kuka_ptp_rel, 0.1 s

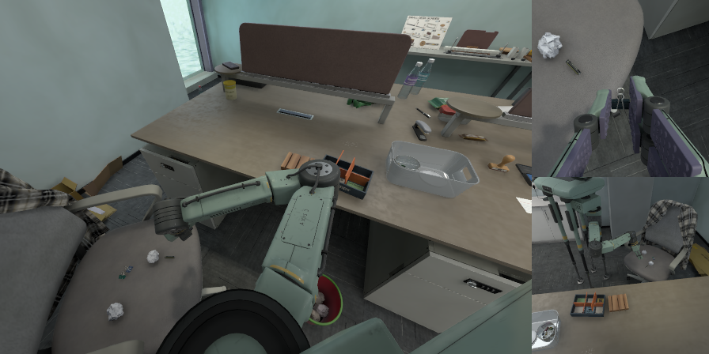R joints 52 86 -102 136 54 -76 -116, 643 124 728, 42 12 -90, 42 -91 7, 17. Torso joints 604. Base. Camera 231 -29 1335, 65 -25 -72, -36 -93 0

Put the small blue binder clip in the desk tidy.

PTP_REL {A1 3.12, A2 0.75, A3 1.78, A4 0.30, A5 1.93, A6 -0.14, A7 0.30}
GRIP(0.3)
